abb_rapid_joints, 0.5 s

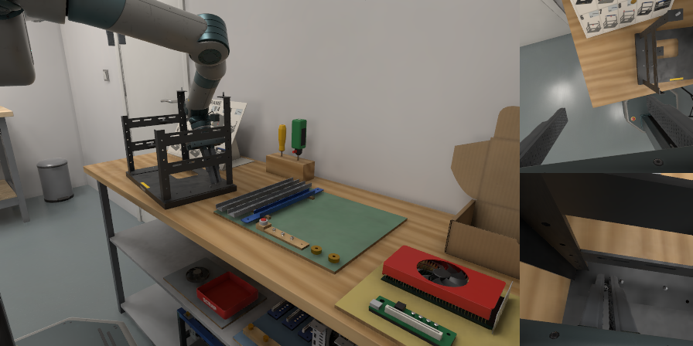R joints 79 9 -123 80 -102 79 -10, 583 -127 844, -1 -42 -91, -100 2 0, 8. L joints 109 68 -82 116 -72 110 -128, 472 400 1306, 0 0 -100, 0 -100 0, 128. Torso joints 862. Base. Camera 29 -1058 1219, 59 74 -31, 78 -63 0
T_ROB_R: MoveAbsJ [79.1,8.6,-122.9,80.1,-101.7,79.0,-9.6], vmax, fine, tool0;
T_ROB_R: g_MoveTo 7.9;
T_ROB_L: MoveAbsJ [109.3,68.0,-82.0,116.0,-71.5,109.6,-128.3], vmax, fine, tool0;
T_ROB_L: g_MoveTo 128.0;
Set_torso [862.1];
Set_base [0.0,0.0,0.0];

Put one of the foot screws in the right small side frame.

T_ROB_R: MoveAbsJ [78.5,8.4,-123.0,79.3,-101.9,78.6,-10.0], vmax, fine, tool0;
T_ROB_R: g_MoveTo 0.2;
T_ROB_L: MoveAbsJ [109.2,67.8,-82.1,115.8,-71.6,109.6,-128.3], vmax, fine, tool0;
